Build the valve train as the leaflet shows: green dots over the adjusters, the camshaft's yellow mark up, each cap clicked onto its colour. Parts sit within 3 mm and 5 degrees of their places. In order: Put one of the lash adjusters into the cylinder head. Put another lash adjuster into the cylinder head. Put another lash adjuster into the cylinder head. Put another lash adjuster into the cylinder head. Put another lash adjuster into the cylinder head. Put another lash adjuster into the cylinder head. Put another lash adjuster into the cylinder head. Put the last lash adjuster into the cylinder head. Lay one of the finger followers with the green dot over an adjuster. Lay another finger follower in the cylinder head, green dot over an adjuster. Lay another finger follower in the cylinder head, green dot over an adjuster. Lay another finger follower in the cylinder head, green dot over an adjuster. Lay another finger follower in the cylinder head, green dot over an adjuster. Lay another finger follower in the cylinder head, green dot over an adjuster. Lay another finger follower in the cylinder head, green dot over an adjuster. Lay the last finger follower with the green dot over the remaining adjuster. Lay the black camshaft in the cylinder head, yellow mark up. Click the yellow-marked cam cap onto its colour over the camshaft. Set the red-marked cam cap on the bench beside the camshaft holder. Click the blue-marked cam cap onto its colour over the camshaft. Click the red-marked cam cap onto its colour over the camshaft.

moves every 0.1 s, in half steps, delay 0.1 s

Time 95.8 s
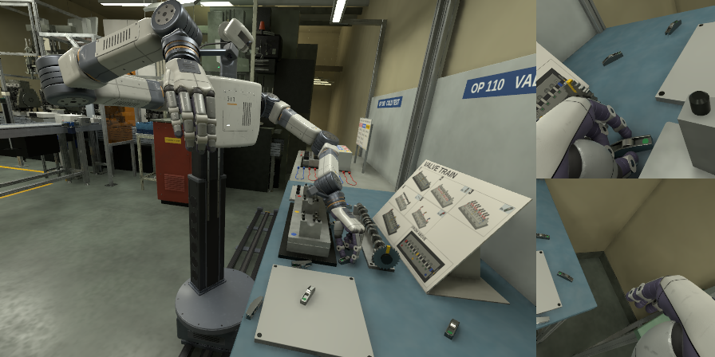C516 R471513363500600500546500411096t515488623i521606624m504606625r487607622l472604602e383491406 L563597409490596473437515576000t517453622i521420625m506457574r490460566l478461559e566532520

Lt501492496i501503500
Lt501495498i500504500
Lt501499499i500504500
Lt500500499
hold
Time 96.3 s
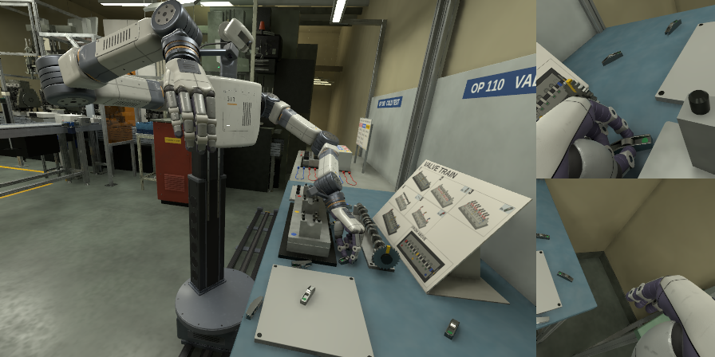C516 R471513363500600500546500411096t515488623i521606624m504606625r487607622l472604602e383491406 L563597409490596473437515576000t518447619i522423626m506457574r490460566l478461559e566532520

Lt499499499
hold
Lt499498500
Lt499496500
hold
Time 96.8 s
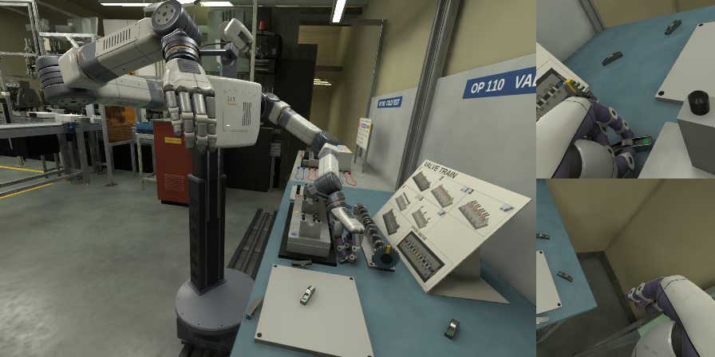C516 R471513363500600500546500411096t515488623i521606624m504606625r487607622l472604602e383491406 L563597409490596473437515576000t517448619i522424626m506457574r490460566l478461559e566532520

hold
L501492502
L501482502
L500464500498504501500
L500450500497508499500
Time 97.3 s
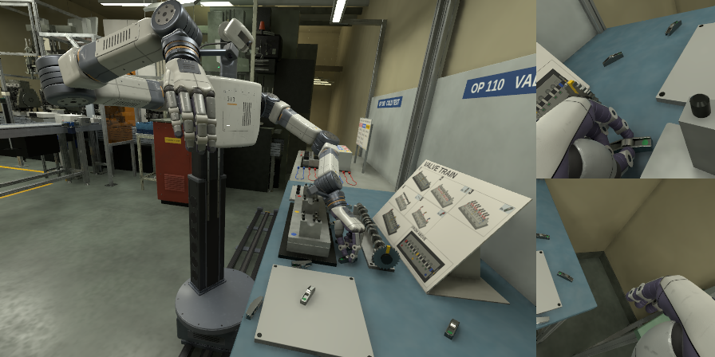C516 R471513363500600500546500411096t515488623i521606624m504606625r487607622l472604602e383491406 L563595409490596473437515576000t516447620i522423626m506457574r490460566l478461559e567530521

L498428504497516499500
L491412505496522498500e534446519
L481394511495530499500e541432527
L467388519492538498500e542428531
L445396532493542500500
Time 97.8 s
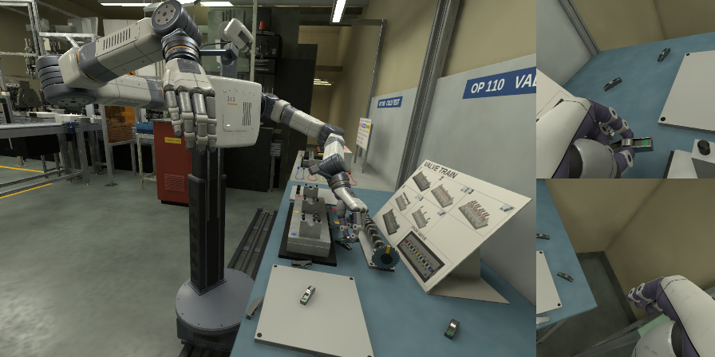C516 R471513363500600500546500411096t515488623i521606624m504606625r487607622l472604602e383491406 L561576410487595472451518585000t516447620i522423626m506457574r490460566l478461559e575518526

L426416544491544501500
L409456551491542501500
L409496551491538501500
L428538540494532501500e503516521
L459560524497524502500
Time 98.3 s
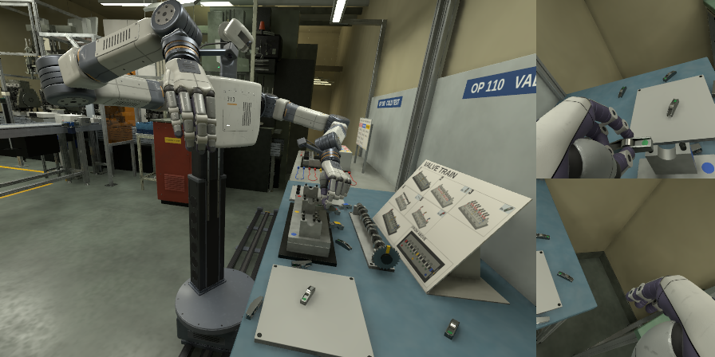C516 R471513363500600500546500411096t515488623i521606624m504606625r487607622l472604602e383491406 L542563421478593471481525595000t516447620i522423626m506457574r490460566l478461559e580514535

L483558510498514501500
L492544502
L497526499500504500500
L498512501500502500500
L500504500
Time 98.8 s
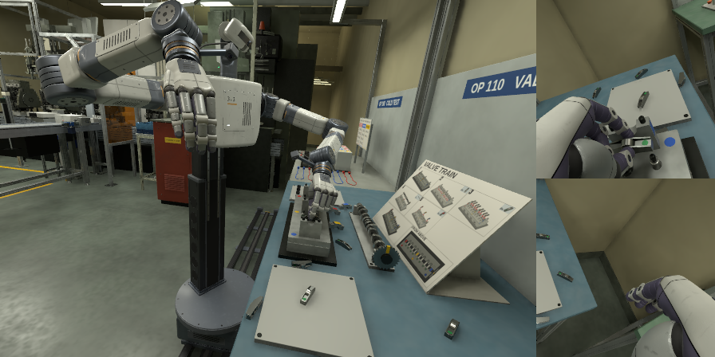C516 R471513363500600500546500411096t515488623i521606624m504606625r487607622l472604602e383491406 L538574423475593472490527596000t516447620i522423626m506457574r490460566l478461559e579518535

hold
L502500499
hold
hold
L500500500507494500500
L498500501514488501500
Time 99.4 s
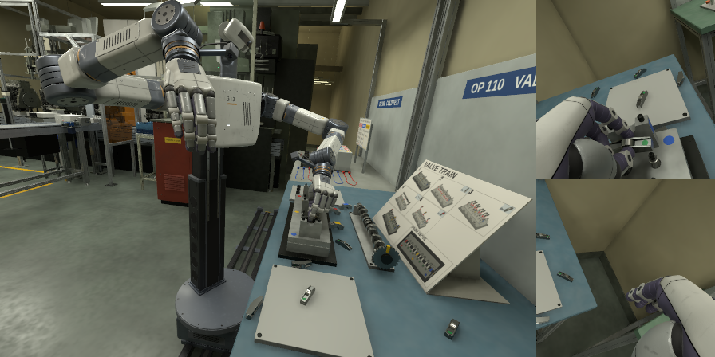C516 R471513363500600500546500411096t515488623i521606624m504606625r487607622l472604602e383491406 L538574423475593472490526596000t516447620i522423626m506457574r490460566l478461559e579518535

L496500500521486499500
L497502499521486499500
L499504498
L500508500
L501512502
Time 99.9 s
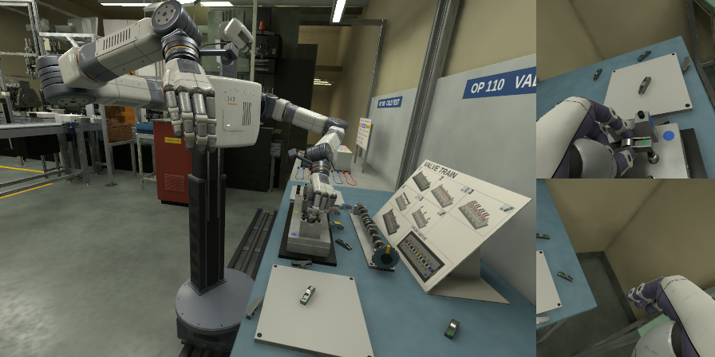C516 R471513363500600500546500411096t515488623i521606624m504606625r487607622l472604602e383491406 L538574423477596482481514597000t516447620i522423626m506457574r490460566l478461559e578516531

L501514502
L500512500
L499508498
hold
L500502500
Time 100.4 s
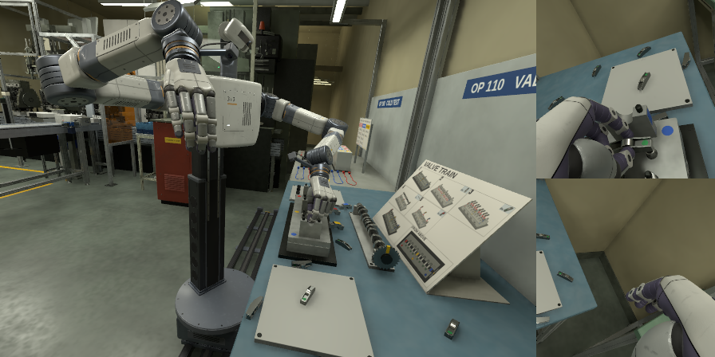C516 R471513363500600500546500411096t515488623i521606624m504606625r487607622l472604602e383491406 L538577423477596482481514597000t516447620i522423626m506457574r490460566l478461559e577518530

hold
hold
hold
Lt499506501i500498500
Lt500505501i500497500
Lt500505501i500496500
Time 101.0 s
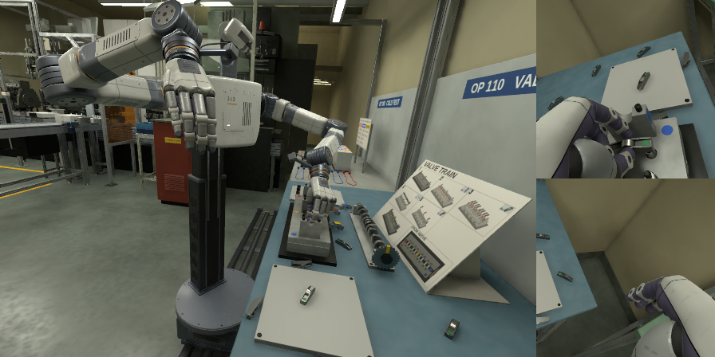C516 R471513363500600500546500411096t515488623i521606624m504606625r487607622l472604602e383491406 L538577423477596482481514597000t516450621i522422626m506457574r490460566l478461559e577518531

Lt500504501i500498499
Lt499502501
Li499500499
Lt500499500i499500500
Li498501501
Li499502501
L500502500
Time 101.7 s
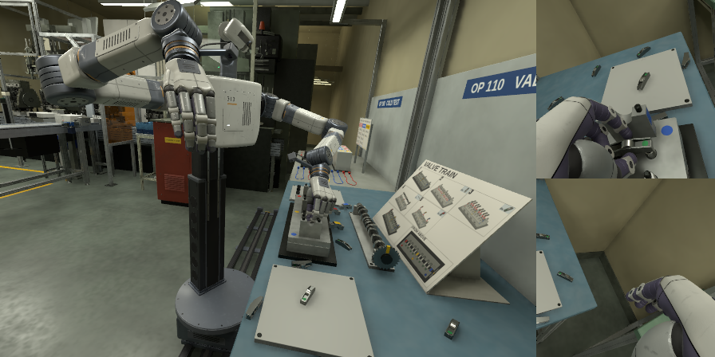C516 R471513363500600500546500411096t515488623i521606624m504606625r487607622l472604602e383491406 L538577423477596482481514597000t515453622i521421626m506457574r490460566l478461559e577518531

Li501500500
Li501498500
hold
hold
L500494500i500498499
L500484500i500498499
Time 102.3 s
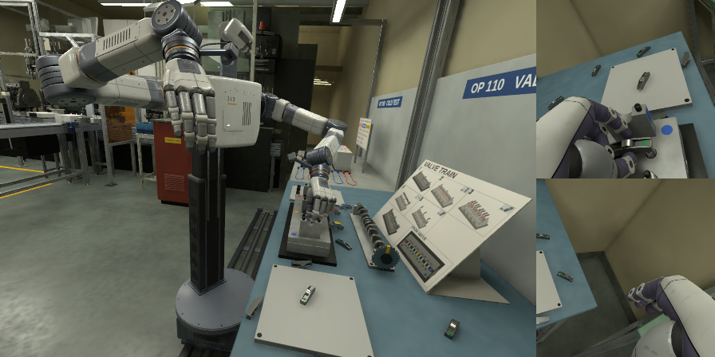C516 R471513363500600500546500411096t515488623i521606624m504606625r487607622l472604602e383491406 L538578423477596482481514597000t515453621i521421626m506457574r490460566l478461559e577518531

L503466501502504499500e509468499
L507452500501512497500e512448497
L527442503500524493500e517426502
L552444506499536491500i500501500e518424510
L572460508497540490500e515448517
